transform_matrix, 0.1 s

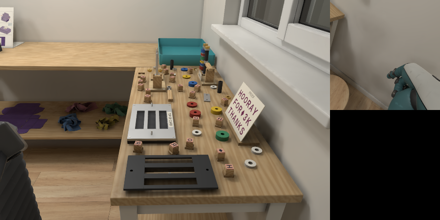R 527 -476 200, 1 0 -100, 100 0 1, 72, tips 15 -12 123, 16 105 124, 6 44 74, -10 40 66, -21 39 60. Base. Camera 536 -547 473, 11 88 -46, 99 -11 2
matrix: 0.000 1.000 0.008 0.527 1.000 0.000 -0.002 -0.476 -0.002 0.008 -1.000 0.200; gripper: 0.072; thumb: 0.015 -0.012 0.123; index: 0.016 0.105 0.124; middle: 0.006 0.044 0.074; ring: -0.010 0.040 0.066; little: -0.021 0.039 0.060
base: 0.000 0.000 0.000

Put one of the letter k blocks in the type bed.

matrix: 0.000 1.000 0.007 0.528 1.000 0.000 -0.001 -0.476 -0.001 0.007 -1.000 0.226; index: 0.016 0.106 0.124
